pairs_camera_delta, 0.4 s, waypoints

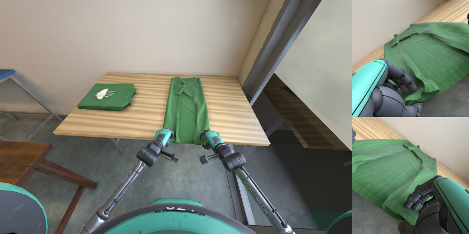R 148 133 638, -17 35 92, -12 -94 33, 26, tips 16 26 124, 21 65 126, 4 70 126, -13 67 121, -27 67 109. L -29 124 647, 22 36 91, -21 93 -31, 23, tips 16 -29 125, 21 -64 126, 4 -69 125, -13 -66 122, -28 -67 109. Base. Head 3 46. Camera 1378, 0 -66 -75

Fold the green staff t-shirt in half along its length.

R: position x=+0 y=+2 z=-4 rotation rx=-0.1 ry=+0.0 rz=+0.0 grip=-14 thumb thumb_x=-1 thumb_y=+6 thumb_z=+0 index index_x=+0 index_y=-9 index_z=+0 middle middle_x=+0 middle_y=-9 middle_z=-1 ring ring_x=+0 ring_y=-6 ring_z=+0 little little_x=+0 little_y=-8 little_z=+0 | L: position x=+0 y=+4 z=-5 rotation rx=-0.4 ry=-0.1 rz=+0.0 grip=-16 thumb thumb_x=+0 thumb_y=-7 thumb_z=+0 index index_x=+0 index_y=+11 index_z=+0 middle middle_x=+0 middle_y=+8 middle_z=+0 ring ring_x=+0 ring_y=+8 ring_z=-1 little little_x=+0 little_y=+9 little_z=+0 | base forward=+0 left=+0 turn_left=+0.0
